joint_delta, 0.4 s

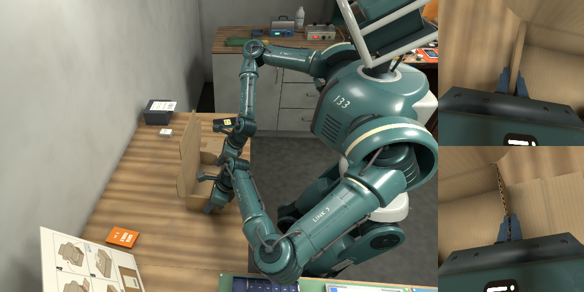R joints 91 29 -126 114 41 -64 109, 458 -122 19, 50 -3 -86, -6 -100 0, 3. L joints 59 34 -84 109 35 -82 72, 473 102 27, 47 1 -88, -9 -99 -6, 11. Torso joints 393. Base. Camera 356 691 798, 9 -76 -65, -100 -9 -4

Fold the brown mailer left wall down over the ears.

R489500493499481502509497 L499516491517465522532496 T498 B500500500
